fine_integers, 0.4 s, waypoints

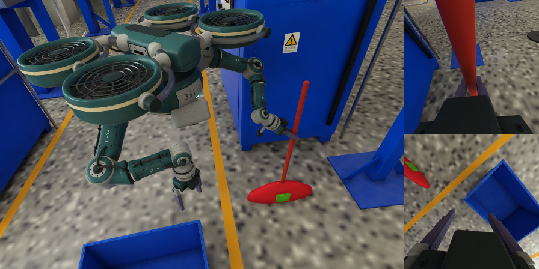R 279 -209 548, 0 0 -100, 0 -100 0, 80. L 420 358 494, 57 54 -63, 69 -73 0, 20. Camera 656 -485 1251, -53 53 -66, 75 65 -9
27932,-20905,54815,31415,-9,11,8000,41959,35836,49374,-23941,-9476,-11447,2024

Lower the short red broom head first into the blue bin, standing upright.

27964,-20900,56491,31413,-9,11,8000,41940,35796,50994,-23949,-9489,-11468,0
